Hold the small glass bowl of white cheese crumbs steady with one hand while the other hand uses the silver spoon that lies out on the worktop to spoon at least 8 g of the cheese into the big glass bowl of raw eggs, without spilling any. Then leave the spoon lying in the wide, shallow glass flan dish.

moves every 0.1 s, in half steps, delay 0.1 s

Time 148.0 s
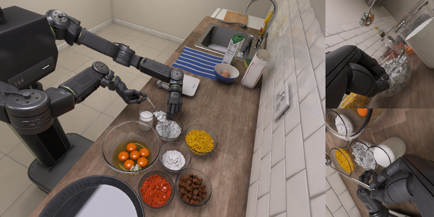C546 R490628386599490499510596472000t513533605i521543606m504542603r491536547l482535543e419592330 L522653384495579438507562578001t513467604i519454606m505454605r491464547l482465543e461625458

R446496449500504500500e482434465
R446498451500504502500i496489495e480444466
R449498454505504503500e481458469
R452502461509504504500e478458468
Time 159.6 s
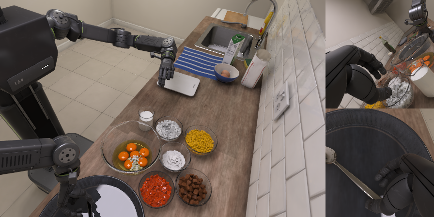C546 R454658291564575481430545444034t513515604i519563606m506560602r491535553l482533548e381583289 L510625407495579439507562578022t513478604i520443605m505443605r492466555l482467550e454619488

Rm499521503r500500502
Rm499521503l500500501
Rm499521504r500500501l500500501
R494508493m498522504
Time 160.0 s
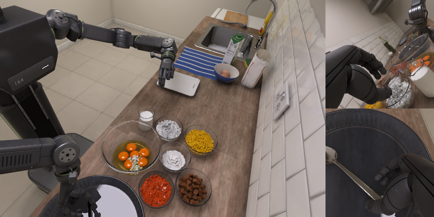C546 R454658291564575481430545444034t513515604i519563606m506562602r491535555l482533549e381582289 L510625407495579439507562578022t513478604i520443605m505443605r492466555l482467550e454619488

R492508493m498523505r500499501
R492506493m498523504
R492506493m498523504e502496502
R492506493m498523503
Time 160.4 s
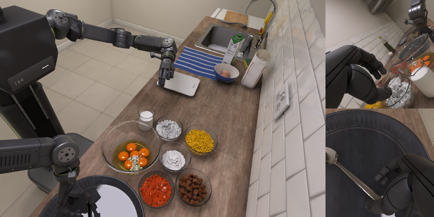C546 R453657291564575481430545444036t513515604i519563606m505564604r491534555l482533550e381582289 L510625407495579439507562578022t513478604i520443605m505443605r492466555l482467550e454619488

R490506494
R490504494
R490504494
R490500494
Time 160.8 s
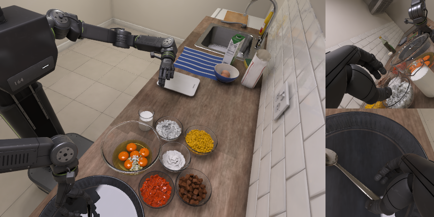C546 R452656291564575481430545444037t513515604i519563606m505567606r491534556l482533550e380581289 L510625407495579439507562578022t513478604i520443605m505443605r492466555l482467550e454619488

R493496495
R493492495502500500500m498517501
R495488497506500501500m498513501
R495480497513500501500m499509501
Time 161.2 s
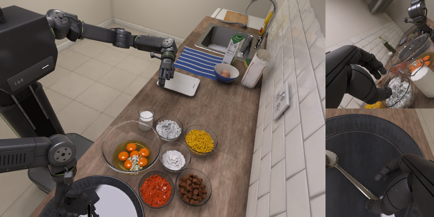C546 R452655290564575482430546445042t513515604i519563606m505576607r491534556l482533550e379580288 L510625407495579439507562578022t513478604i520443605m505443605r492466555l482467550e454619488

R495468497521500502500m499504500
R491452498525498501500m500499500
R484438502524492499500m501486498
R472428510520486496500m501484498
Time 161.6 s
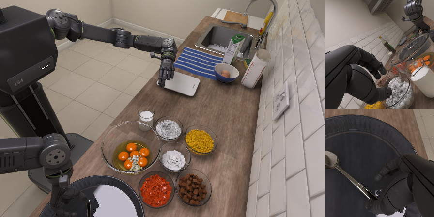C546 R451650290563577490430550449043t513515604i519563606m504579608r491534556l482533550e375579287 L510625407495579439507562578022t513478604i520443605m505443605r492466555l482467550e454619489

R458420515515478493500m501487498
R451414519512474489500
R447414520510472488500
R451422519507474486500
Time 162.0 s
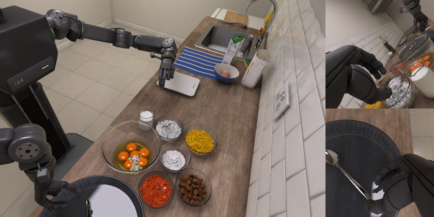C546 R444636293567574505440558446035t513515604i519563606m505564605r491534556l482533550e360575283 L510625407495579439507562578022t513478604i520443605m505443605r492466555l482467550e454619489

R459436517506478488500
R472456512505484493500
R483474508
hold
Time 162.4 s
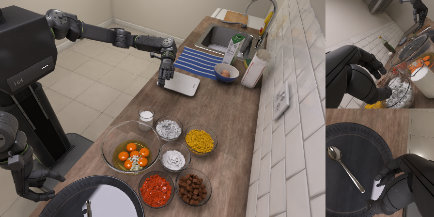C546 R439627296570570514449563442035t513515604i519563606m505564605r491534556l482533550e350576282 L510625407495579439507562578022t513478604i520443605m505443605r492466555l482467550e454619488

hold
hold
R498500500
hold
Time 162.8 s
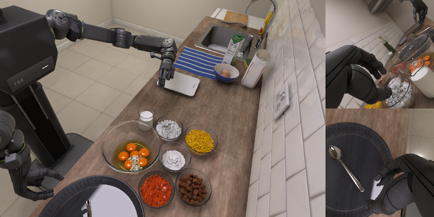C546 R439627296570570515449563442035t513515604i519563606m505564605r491534556l482533550e350576282 L510625407495579439507562578022t513478604i520443605m505443605r492466555l482467550e454619488

hold
hold
hold
hold
